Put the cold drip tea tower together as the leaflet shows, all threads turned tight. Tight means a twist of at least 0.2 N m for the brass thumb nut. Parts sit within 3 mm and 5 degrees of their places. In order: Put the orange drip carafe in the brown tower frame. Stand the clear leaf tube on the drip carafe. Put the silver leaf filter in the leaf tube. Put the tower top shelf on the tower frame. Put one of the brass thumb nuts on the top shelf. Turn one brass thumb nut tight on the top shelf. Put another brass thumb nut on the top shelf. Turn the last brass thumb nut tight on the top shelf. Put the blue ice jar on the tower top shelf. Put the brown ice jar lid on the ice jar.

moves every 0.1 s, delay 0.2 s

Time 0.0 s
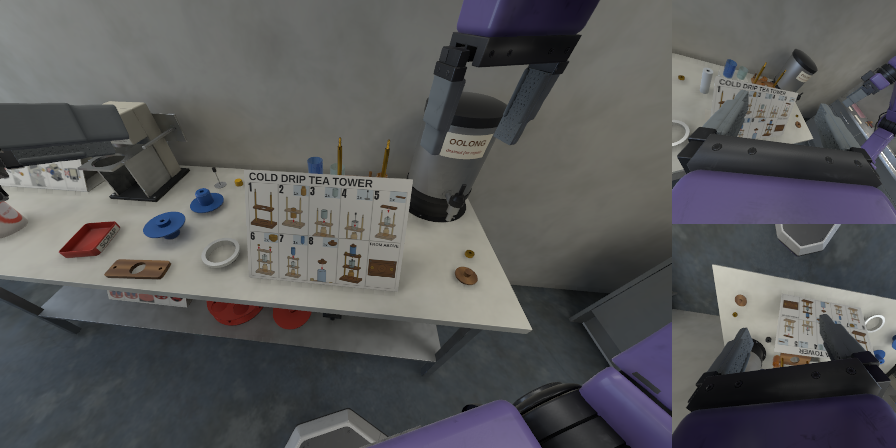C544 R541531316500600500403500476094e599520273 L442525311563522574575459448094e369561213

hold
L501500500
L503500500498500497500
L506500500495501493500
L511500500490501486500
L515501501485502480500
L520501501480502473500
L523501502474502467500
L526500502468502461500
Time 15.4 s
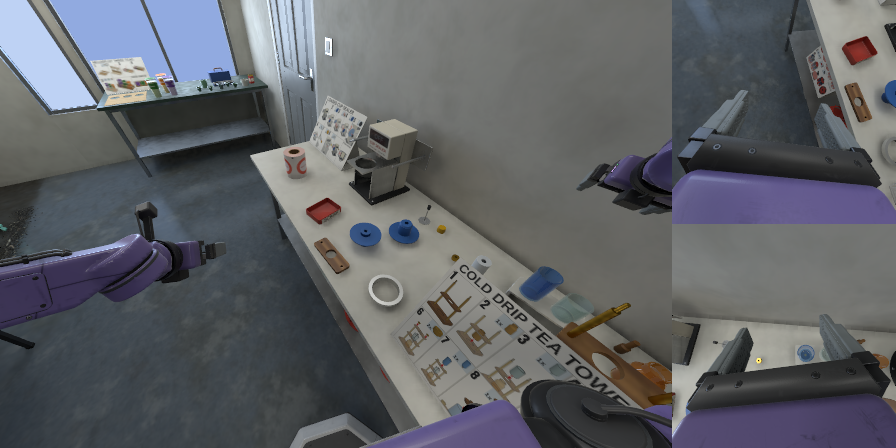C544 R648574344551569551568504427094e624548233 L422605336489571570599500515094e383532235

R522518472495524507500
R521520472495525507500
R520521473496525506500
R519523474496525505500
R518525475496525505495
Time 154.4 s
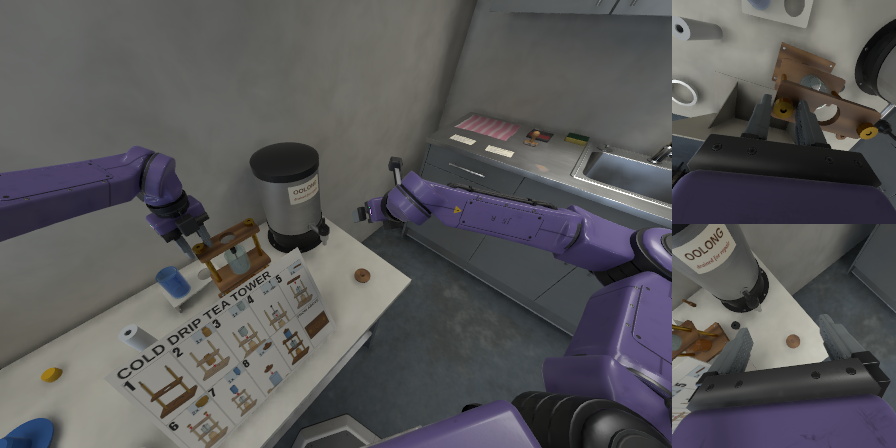C544 R527601363484574565597500525094e613568297 L417610341500600500554500584035e397534262

L500499500500420500500
L500499500500420500500
L500500500500420500500
L500500500500420500500
L500500500500423500500
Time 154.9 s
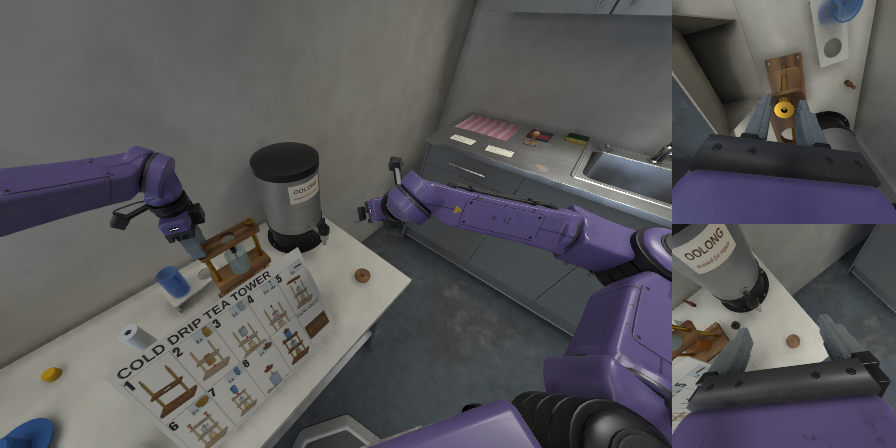C544 R527601363484574565597500525094e613568297 L418610341500600500454500589035e400531262

L500500500500443500500
L500500500500465500500
hold
L500500500500495500465
hold
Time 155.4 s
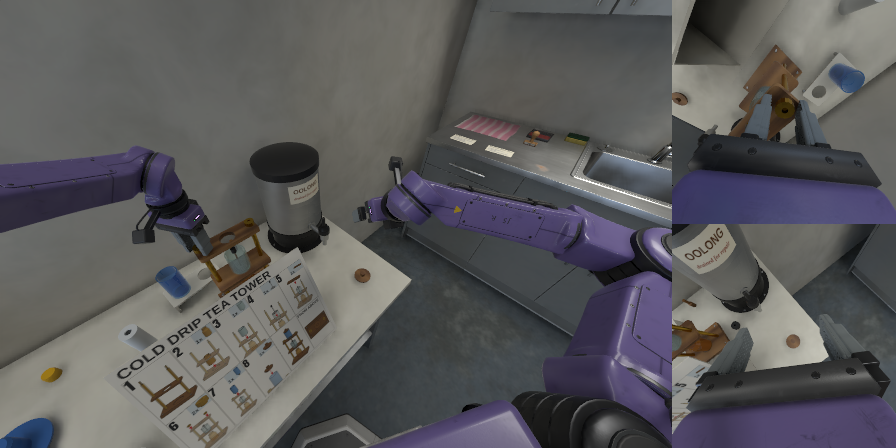C544 R527601363484574565597500525094e613568297 L417610341500600500402500521035e404529262

hold
hold
L501500499500504499500
L501500499500523499500
L501500499500546500500
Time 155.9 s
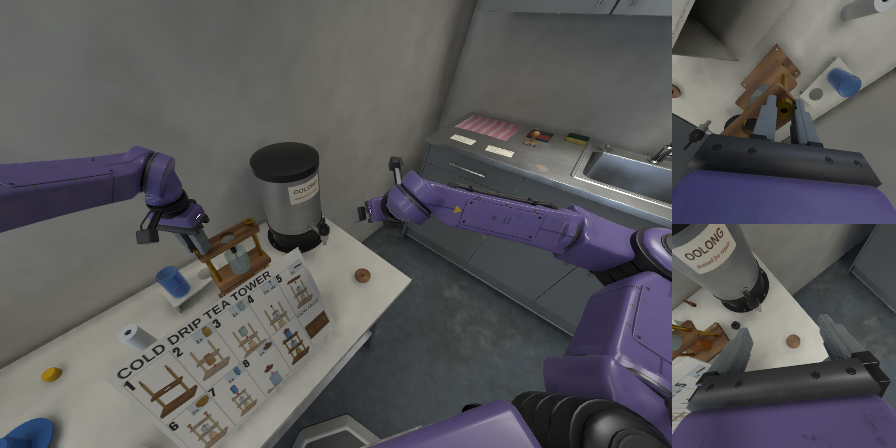C544 R527601363484574565597500525094e614568296 L417610341500600500401500517023e404529262

L501500499500565500500
L501500499500575500500e492507500
L501500499500579500500
L501500499500580500500
L501500500500580500500
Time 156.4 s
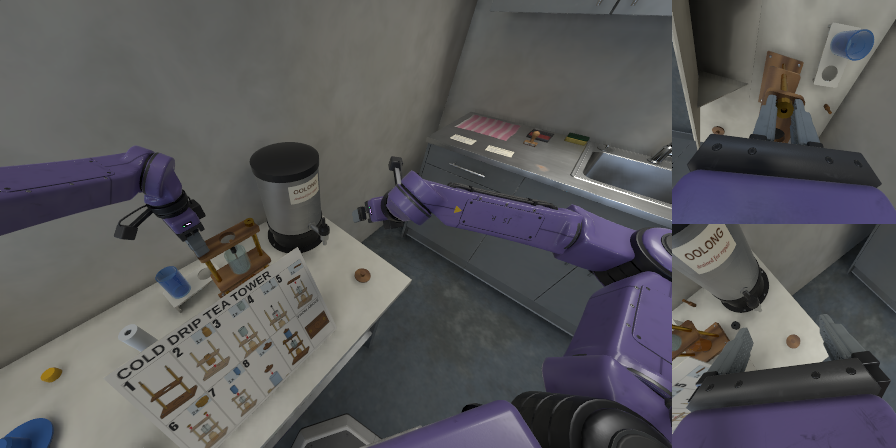C544 R527601363484574565597500525094e614568296 L418610340500600500431500573023e401530262

L500500500500580500500
L500500500500580500500
L500500500500580500500
L500500500500580500500
L500500500500580501500e496504500
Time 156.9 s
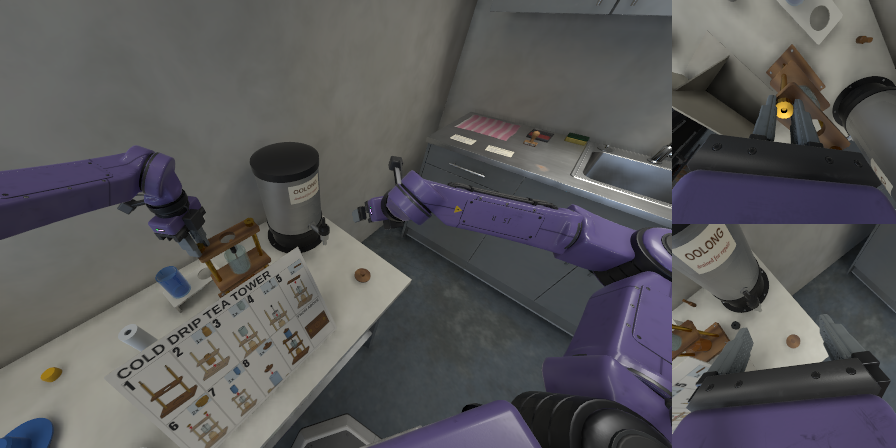C544 R527601363484574565597500525094e613568297 L417610341500600500529500596023e398533262

L500500500500580500500
L500500500500580500500
L501500500500580500500
L501500500500580500500
L501500500501580500500
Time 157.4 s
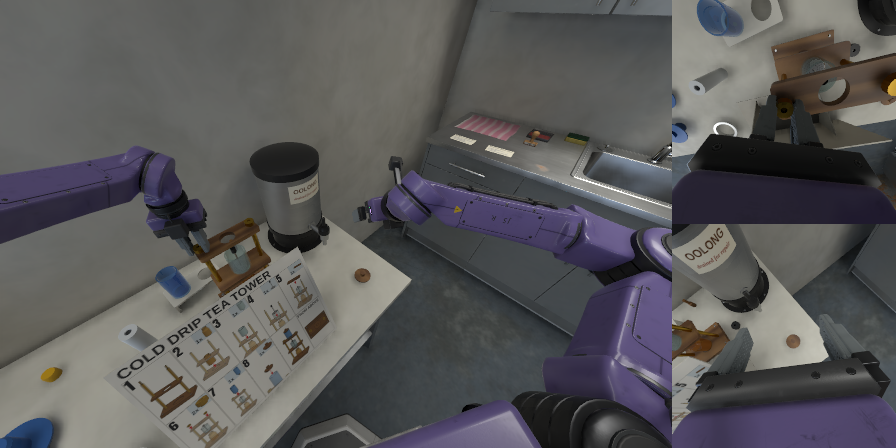C544 R527601363484574565597500525094e613568297 L417610340500600500597500524023e396536262

L501500500501580500500
L501500500501580500500
L501500500501580500500e498502500
L501500500501580500500
L501500500500580500500
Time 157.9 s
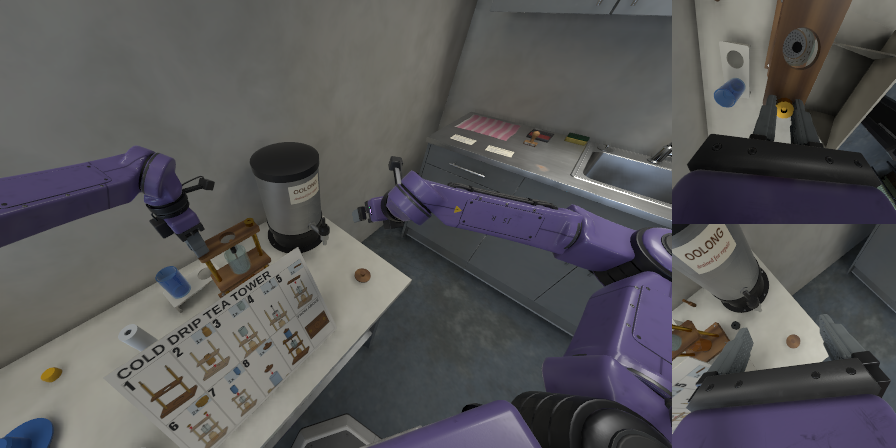C544 R527601363484574565597500525094e614568296 L417610340500600500569500428023e394538262

L501500500500580500500
L501500500500581500500
L501500500500581500500
L501500500500577500500
L501500500500557500500
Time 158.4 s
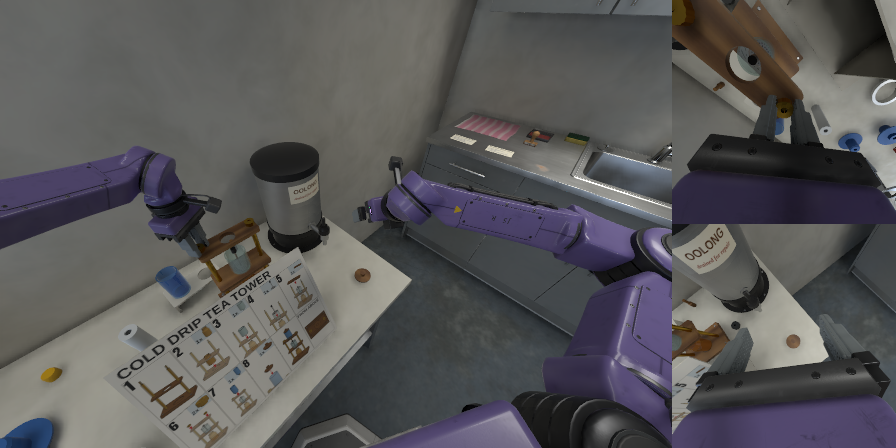C544 R527601363484574565597500525094e614568296 L417610340500600500472500404023e393539262

L501500500500534500500
hold
hold
hold
hold
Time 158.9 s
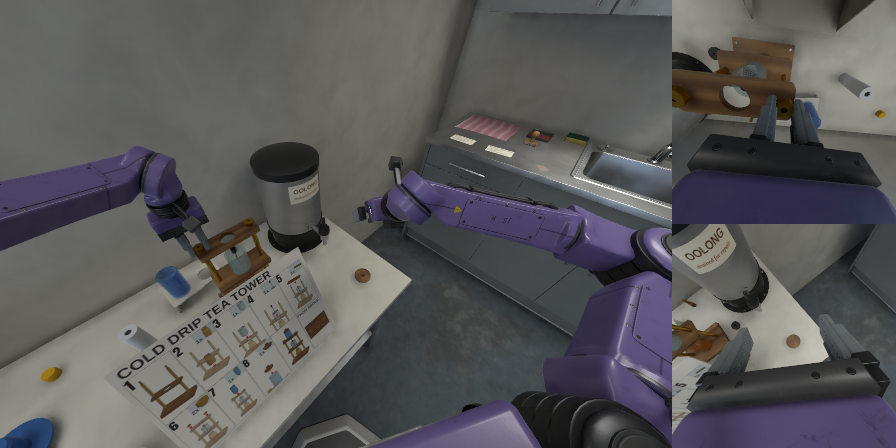C544 R527601363484574565597500525094e614568297 L417610341500600500423500437023e393540262

L501500499500500500512
hold
hold
L500499500
L500499500500496500500
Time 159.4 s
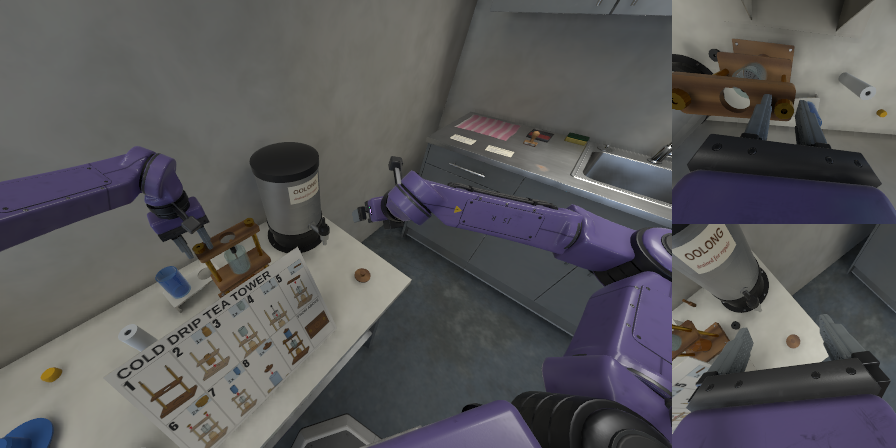C544 R527601363484574565597500525094e613568297 L417610340500600500422500437035e392540262

L500499500500477500500
L500500500500454500500
L500500500500435500500e503495500
L500500500500426500500
L500500500500422500500
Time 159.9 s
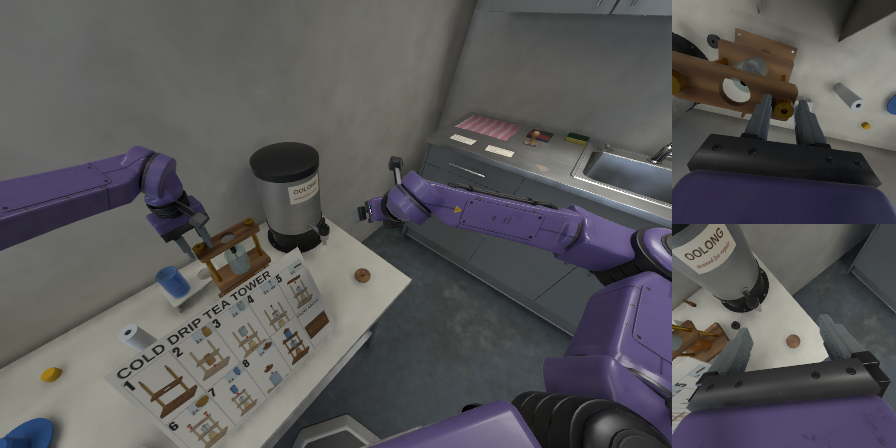C544 R527601363484574565597500525094e613568297 L418610340500600500441500419035e392540262

L500500500501421500500
L500500500501420500500
L500500500500420500500
L500500500500420500500
L500500500500420500500e505495500
